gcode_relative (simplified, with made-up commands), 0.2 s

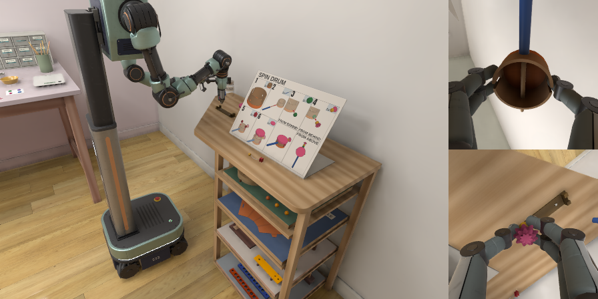R 477 -164 1021, 16 24 -96, 44 85 29, 7, tips 0 -12 145, 12 12 147, -12 12 146. L 581 49 1100, 65 -66 39, 76 60 -25, 65, tips 0 42 146, 12 -40 147, -12 -41 146. Base. Camera -255 -1339 1544, 46 72 -52, 85 -53 3

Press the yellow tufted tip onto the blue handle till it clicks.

T1 G91 G1 X0.0 Y0.0 Z0.0 A0.0 B0.0 C0.0 S0.0
T2 G91 G1 X-0.1 Y0.3 Z0.1 A0.0 B0.0 C0.0 S50.1
M100 (base) -2.4 -3.6 -0.8
